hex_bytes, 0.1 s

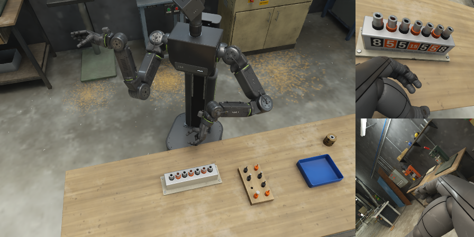R -505 691 1021, -87 -1 -49, -49 -5 87, 81, tips 13 -10 103, 18 89 104, 3 90 105, -11 90 102, -24 88 86. L 20 1088 716, -83 55 6, -26 -48 84, 29, tips 13 -19 104, 19 -60 105, 5 -60 105, -8 -34 56, -18 -33 50. Base. Camera 1209, -3 79 61, 100 4 0

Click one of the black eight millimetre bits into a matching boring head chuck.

8008008008008008000008008008008008008008008008008008008008008008007F17D47BB81C7EE7FAA55800800800800800800800800800800800800800800800800800800
